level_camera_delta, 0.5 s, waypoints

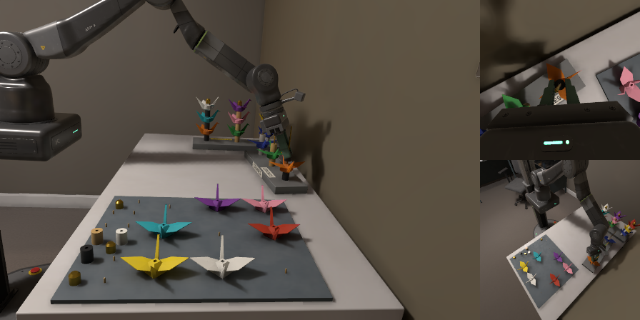R 158 272 949, 41 91 -12, -28 0 -96, 20. Base. Camera 381, 2 31 95, 100 -7 0

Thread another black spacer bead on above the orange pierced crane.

R500507500500501500515 B500500500
